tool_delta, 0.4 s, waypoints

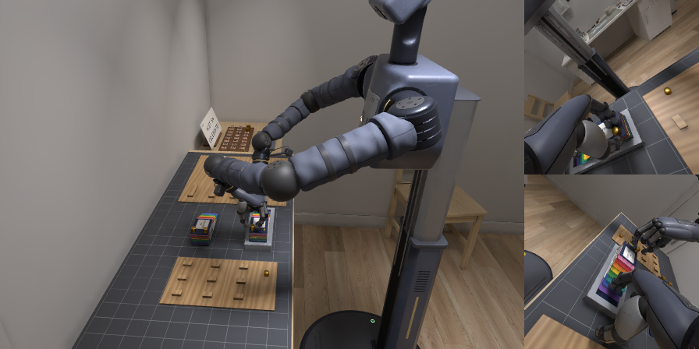R 5 749 1189, -1 100 -2, -8 -2 -100, 68, tips 15 5 124, 24 88 126, 6 89 125, -10 41 66, -22 39 59. L -29 705 997, 0 100 0, -100 0 0, 21, tips 15 -29 124, 24 -65 125, 6 -65 126, -10 -40 66, -21 -39 59. Base. Camera 802, 0 47 88, 100 0 0

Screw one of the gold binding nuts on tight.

R501498505502501500501t500500500i500500500m499502501r500500500l500501500 L501500505500500408499t500500500i500500500m500500500r500500500l500500500 B500500500
